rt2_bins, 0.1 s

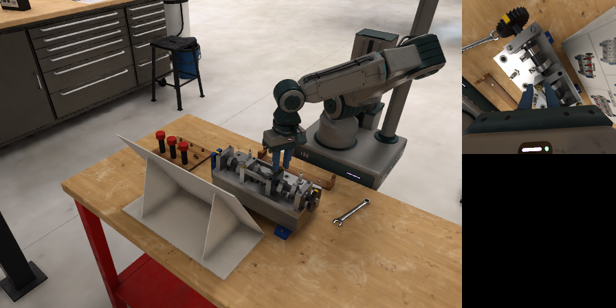R 481 7 173, 1 0 -100, 89 -46 1, 23. Base. Camera 1190 402 783, -63 -52 -58, -64 77 0

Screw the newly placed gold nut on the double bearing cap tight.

0 128 128 128 128 128 173 202 128 128 128
